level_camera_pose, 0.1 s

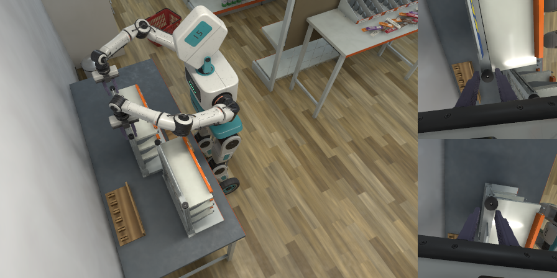R -561 1289 1156, 0 100 0, 91 0 42, 37. L -414 1282 850, 0 100 0, 92 0 38, 37. Base. Camera 1709, -1 84 54, 100 1 0
R360822539500600500591500542037 L397820463500600500592500538037 B500500500

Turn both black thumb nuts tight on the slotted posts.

R359822538 L394821468500600500590500543037
